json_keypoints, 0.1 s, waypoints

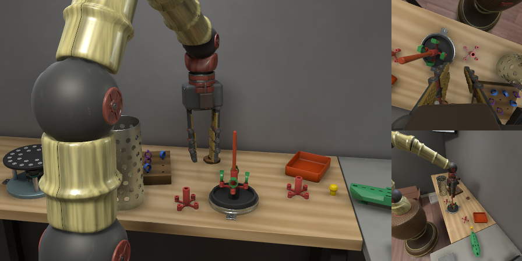R 482 -253 126, -7 -1 -100, -6 100 -1, 36. Base. Camera -527 -82 606, 91 -14 -38, -15 -99 0
{"arm": {"points": [490.9, -251.1, 245.2, 483.9, -281.0, 125.8, 480.2, -224.9, 125.2]}, "base": [0.0, 0.0, 0.000]}

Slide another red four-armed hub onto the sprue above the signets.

{"arm": {"points": [452.1, -205.0, 219.4, 458.3, -232.9, 99.5, 445.1, -178.1, 99.3]}, "base": [-0.1, 0.0, 0.000]}
